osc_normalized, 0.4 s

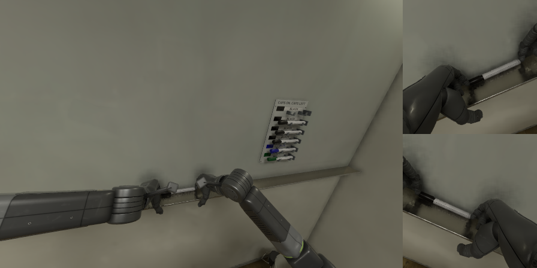R 627 -168 812, 19 29 -94, 98 -2 19, 40, tips 15 9 125, 12 85 125, 6 43 74, -10 40 66, -21 39 60. L 628 -21 813, 20 -29 -94, -98 -1 -20, 39, tips 15 -9 124, 13 -83 125, 6 -43 74, -10 -40 66, -21 -40 59. Base. Head -17 6. Camera 224 -28 1233, 89 -29 -35, -28 -96 8

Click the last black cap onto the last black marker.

[0.003, 0.057, 0.005, 0.000, 0.000, 0.000, 0.18, 0.000, 0.000, 0.000, 0.017, -0.011, 0.000, 0.000, 0.000, 0.000, 0.000, 0.000, 0.000, 0.000, 0.000, 0.000, -0.001, -0.062, 0.005, 0.000, 0.000, 0.000, 0.18, 0.000, 0.000, 0.000, 0.000, 0.000, 0.000, 0.000, 0.000, 0.000, 0.000, 0.000, 0.000, 0.000, 0.000, 0.000, 0.000, 0.000, 0.000, 0.000, 0.000]
